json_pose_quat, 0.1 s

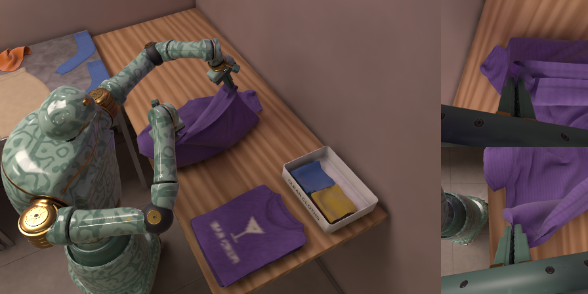R 365 155 1054, -12 40 -91, 71 68 20, 3. L 548 466 1052, 30 23 -92, -61 -69 -38, 4. Base. Camera 670 -642 1984, -10 64 -77, 99 12 -3
{"right": {"position": [0.365, 0.155, 1.054], "rotation": [0.136, -0.366, -0.906, -0.166], "gripper": 0.003}, "left": {"position": [0.548, 0.466, 1.052], "rotation": [0.167, -0.914, 0.354, -0.102], "gripper": 0.004}, "base": [0.000, 0.000, 0.000]}

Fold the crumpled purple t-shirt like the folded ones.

{"right": {"position": [0.365, 0.154, 1.054], "rotation": [0.136, -0.365, -0.906, -0.167], "gripper": 0.001}, "left": {"position": [0.548, 0.464, 1.053], "rotation": [0.168, -0.915, 0.354, -0.101], "gripper": 0.001}, "base": [-0.036, -0.016, 0.114]}
